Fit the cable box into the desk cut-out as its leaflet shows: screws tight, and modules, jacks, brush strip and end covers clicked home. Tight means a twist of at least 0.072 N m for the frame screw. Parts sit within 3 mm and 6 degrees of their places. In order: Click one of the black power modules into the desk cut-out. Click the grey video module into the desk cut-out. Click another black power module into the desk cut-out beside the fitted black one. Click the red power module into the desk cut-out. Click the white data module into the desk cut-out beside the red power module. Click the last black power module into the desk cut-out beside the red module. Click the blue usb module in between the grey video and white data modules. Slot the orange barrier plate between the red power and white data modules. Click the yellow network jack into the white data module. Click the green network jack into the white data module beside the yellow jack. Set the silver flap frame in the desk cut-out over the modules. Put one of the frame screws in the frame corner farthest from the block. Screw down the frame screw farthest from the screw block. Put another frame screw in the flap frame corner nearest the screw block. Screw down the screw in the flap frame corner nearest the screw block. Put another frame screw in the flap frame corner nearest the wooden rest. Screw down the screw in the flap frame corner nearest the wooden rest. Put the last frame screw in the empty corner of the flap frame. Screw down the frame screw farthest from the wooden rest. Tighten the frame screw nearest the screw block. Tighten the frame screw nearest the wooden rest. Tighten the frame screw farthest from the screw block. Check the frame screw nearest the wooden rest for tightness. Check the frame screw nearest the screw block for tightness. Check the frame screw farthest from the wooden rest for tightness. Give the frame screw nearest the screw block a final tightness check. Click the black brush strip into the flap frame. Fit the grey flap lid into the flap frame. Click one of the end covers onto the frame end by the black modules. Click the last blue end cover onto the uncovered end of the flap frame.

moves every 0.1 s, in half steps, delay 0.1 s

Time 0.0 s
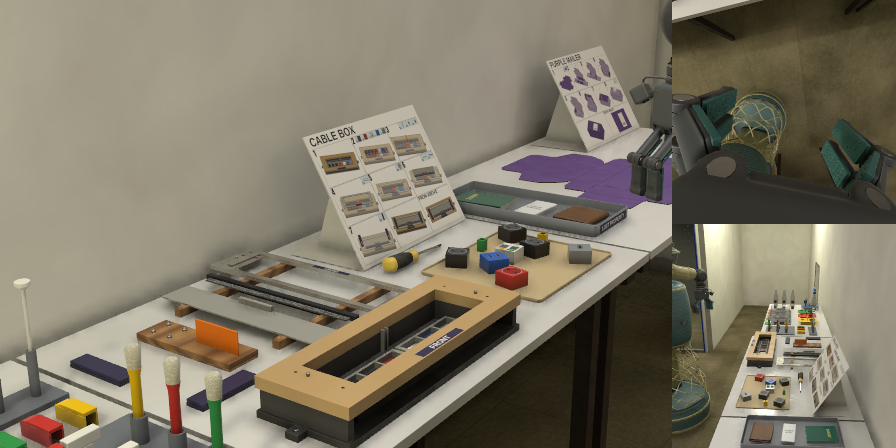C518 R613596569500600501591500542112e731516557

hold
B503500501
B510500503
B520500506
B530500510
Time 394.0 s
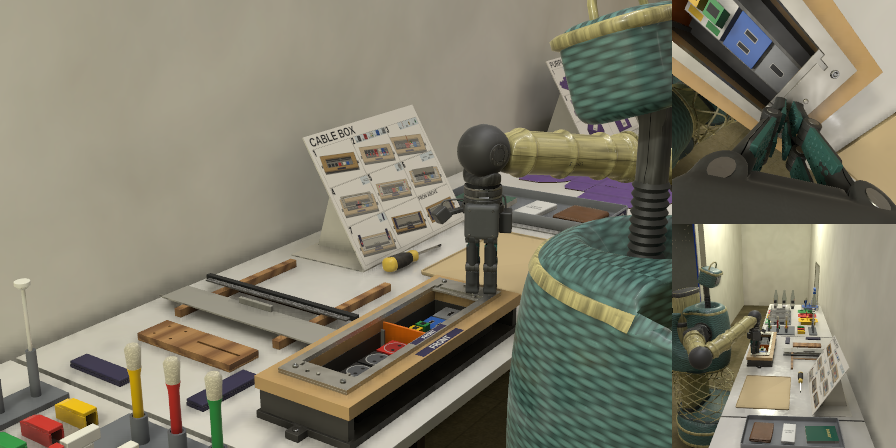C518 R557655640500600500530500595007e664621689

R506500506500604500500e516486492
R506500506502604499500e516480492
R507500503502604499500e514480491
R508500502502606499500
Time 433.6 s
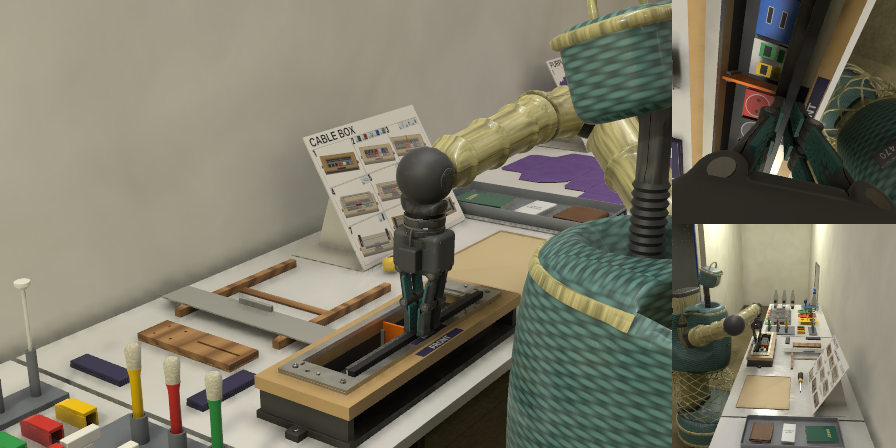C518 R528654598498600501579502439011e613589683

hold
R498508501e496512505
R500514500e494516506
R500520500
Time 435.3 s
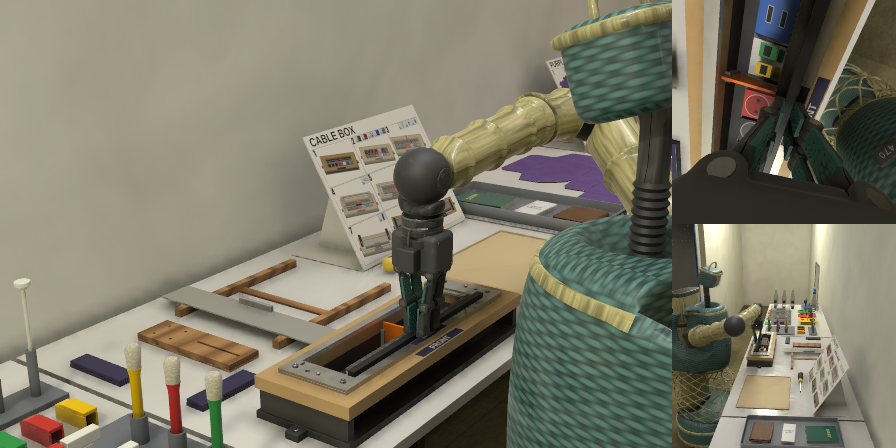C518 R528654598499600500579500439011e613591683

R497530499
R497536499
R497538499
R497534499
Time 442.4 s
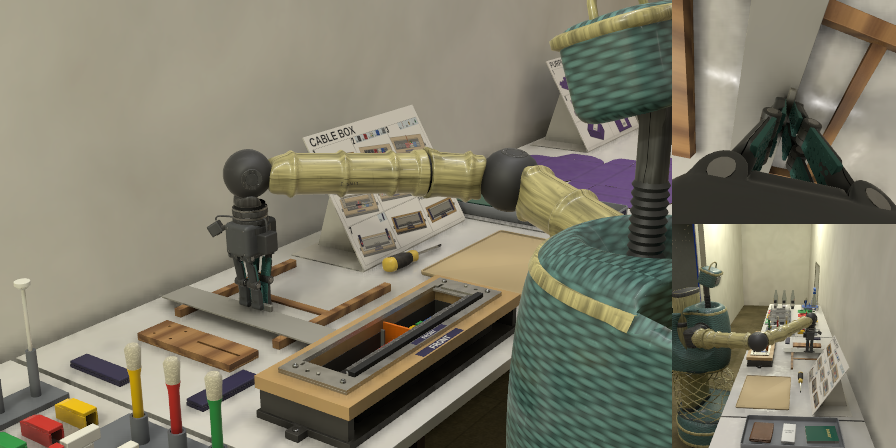C518 R458668662500600500562500578008e576622681

R504448495500504500500
R513430480501514502500
R524428466500524500500e516466499
R534436457500530500500e521474503
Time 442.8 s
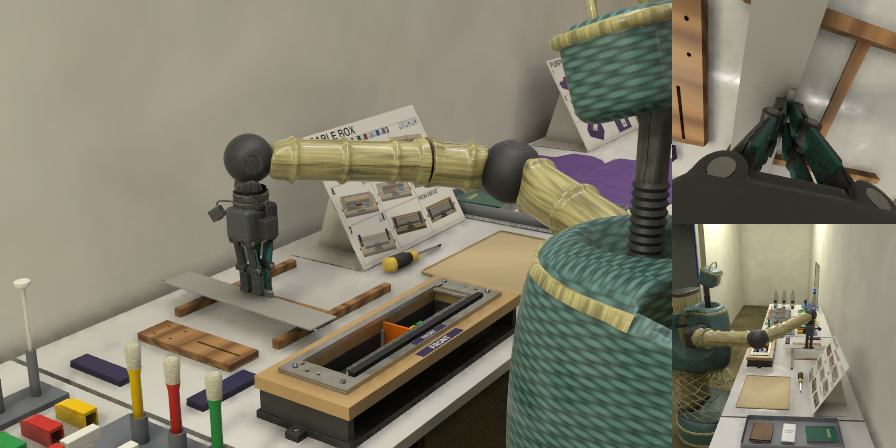C518 R459659660500600501566500575008e577617681

R540452451500534500500e527472505
R542464447499536498500
R545470448497538499500
R550478447498538501500
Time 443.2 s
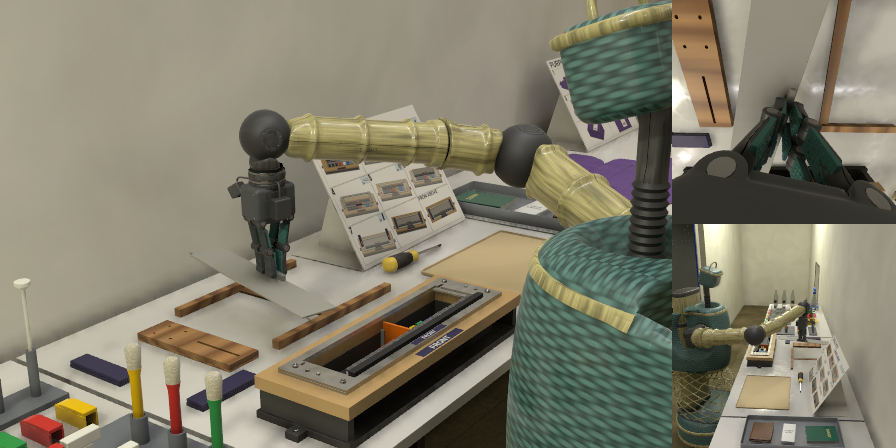C518 R469647648500600501585500553008e584609682

R552486448500538500500
R555496449499538498500
R557502448497538499500e534494509
R560506448497538499500e537494510
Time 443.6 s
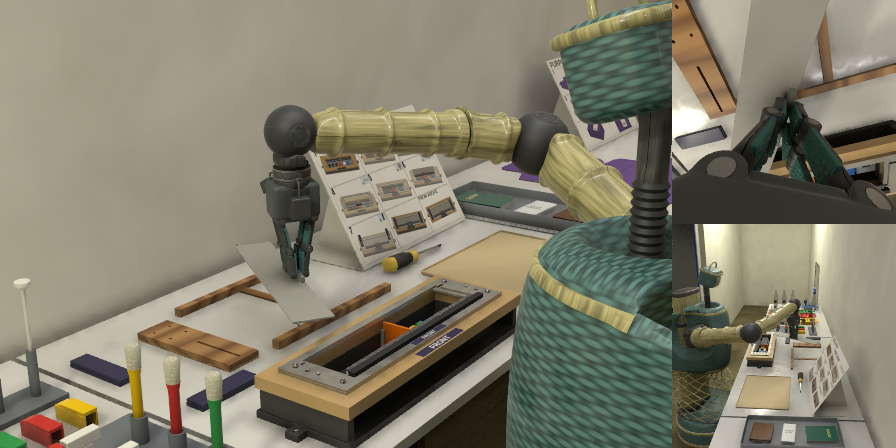C518 R479645638500600501596500529008e590605683

R561506450499536498500e536490508
R560502448500536500500e534486505
R558498447500538500500
R560496448499538498500
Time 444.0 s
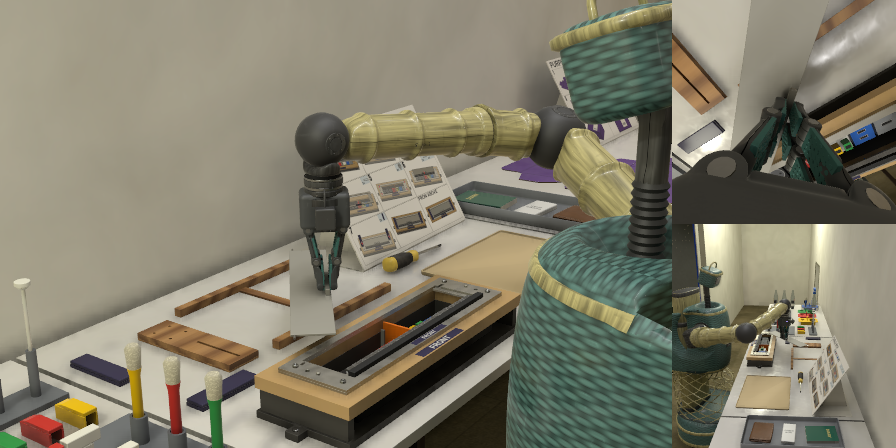C518 R494646626499600501600501497008e599601684

R560494448497538499500
R558494449498538501500
R560492448500538500500e527476497
R557492448499536498500
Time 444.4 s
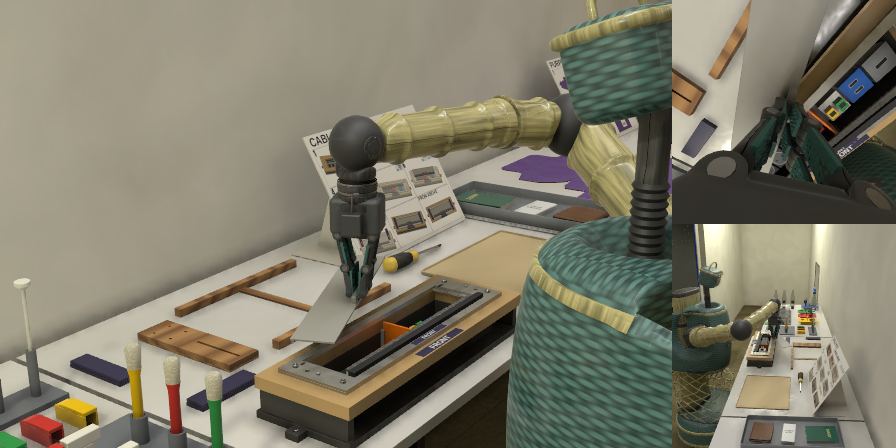C518 R506645616499600500596501471008e605597684

R556494450499534498500
R549494457500530500500
R540496465500526500500
R529508475499518498500
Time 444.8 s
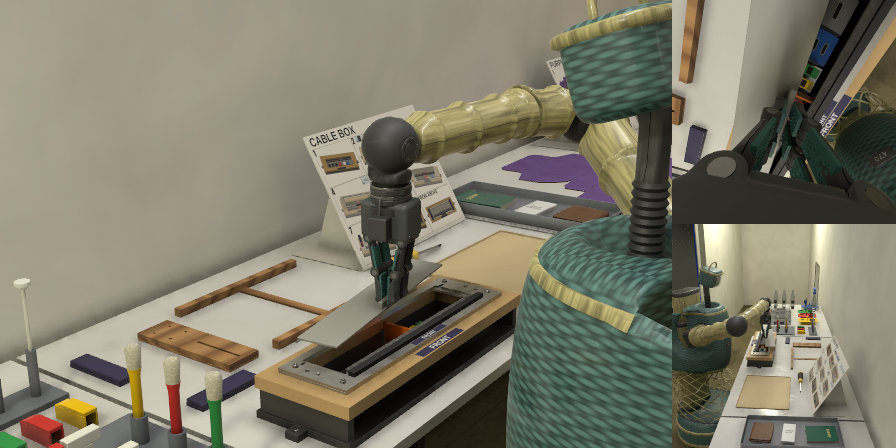C518 R519644605499600501584501445008e611589682

R520520483499512498500
R508522490
R502518496
R501510497
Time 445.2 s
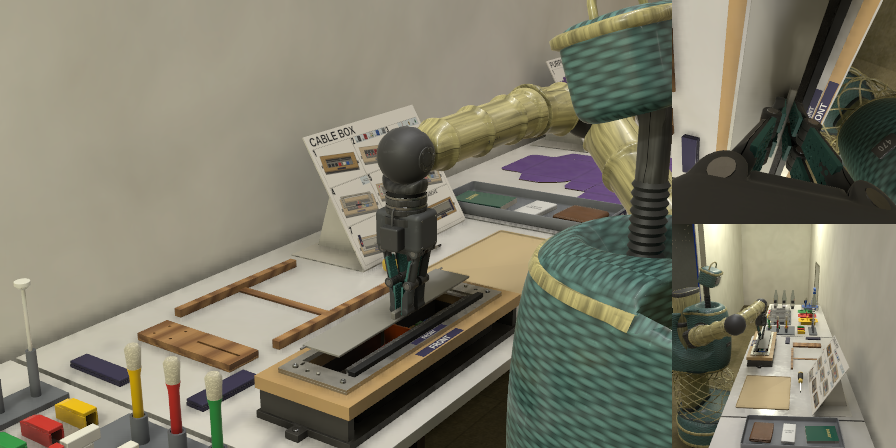C518 R522648602500600500579500439008e611589683

hold
R500500500
Re499508503
R500498500
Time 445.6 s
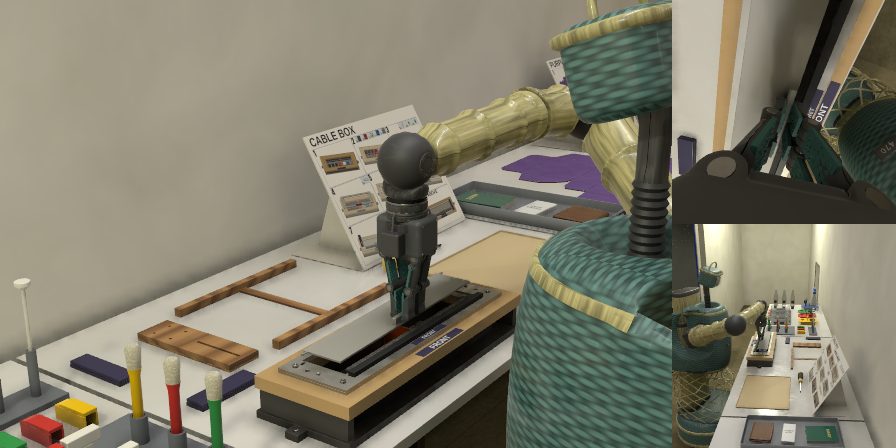C518 R523649602500600500579500439008e611590683

hold
hold
hold
hold
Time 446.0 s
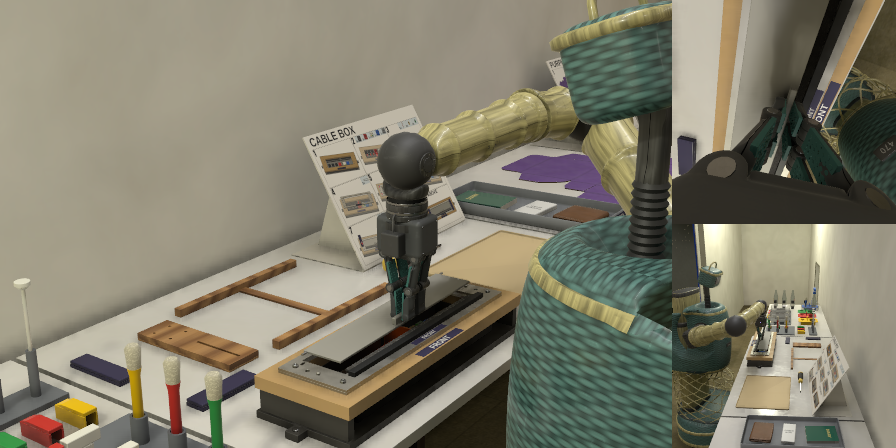C518 R523649602500600500579500439008e611591683

R498504497499502503500
R497510495498500504500
R498512497497500502500
R500508500498500501500
R500506500
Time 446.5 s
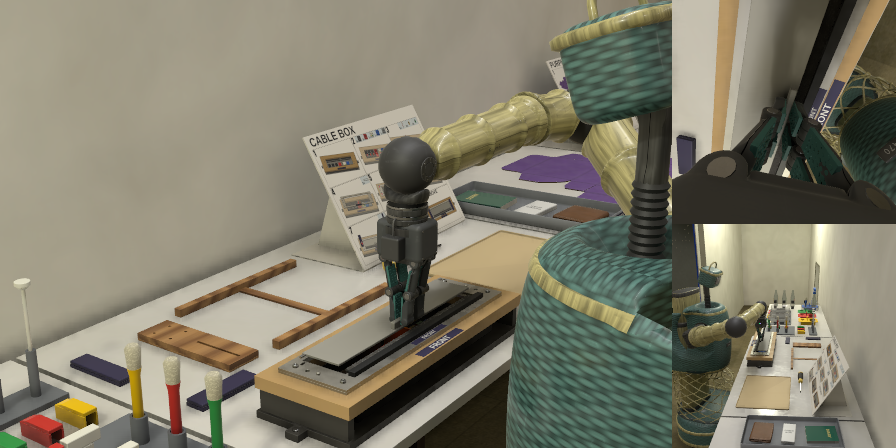C518 R522652601499600498579500439008e611593684

R502506499
hold
R502500503
R502498503
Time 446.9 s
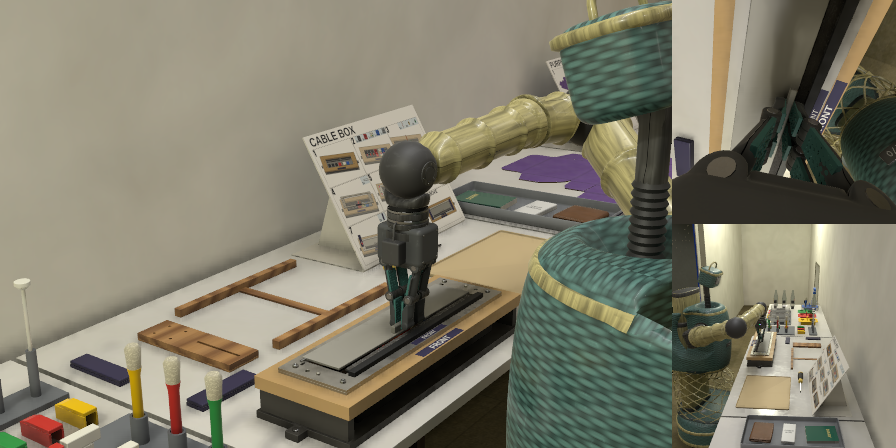C518 R522653601499600498579500439008e612593684

R504500502
hold
R500502500502500499500
R500504500
